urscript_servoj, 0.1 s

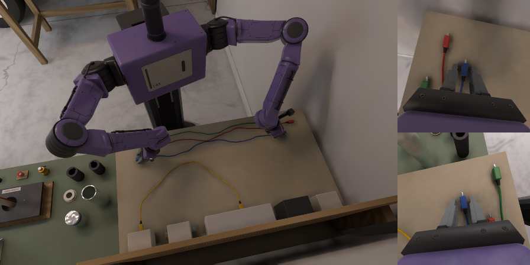R joints 112 32 38 133 -63 -94 46, 281 -244 18, -16 -51 -85, -96 28 0, 30. L joints 114 55 33 113 34 90 112, 462 404 18, 16 55 -82, 96 -29 0, 30. Torso joints 792. Base. Camera 750 -182 1043, -40 20 -89, 45 89 0
servoj([1.9545, 0.5632, 0.6625, 2.3154, -1.0956, -1.6472, 0.8004]) # right
rq_move(174) # right
servoj([1.9971, 0.9583, 0.5733, 1.9774, 0.5855, 1.5661, 1.9542]) # left
rq_move(174) # left
set_torso([0.792])
set_base([0.000, 0.000, 0.0000])

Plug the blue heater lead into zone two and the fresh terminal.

servoj([1.9549, 0.5630, 0.6627, 2.3153, -1.0947, -1.6473, 0.8003]) # right
rq_move(244) # right
servoj([1.9973, 0.9587, 0.5732, 1.9745, 0.5867, 1.5648, 1.9516]) # left
rq_move(253) # left
set_base([0.000, 0.000, 0.0002])
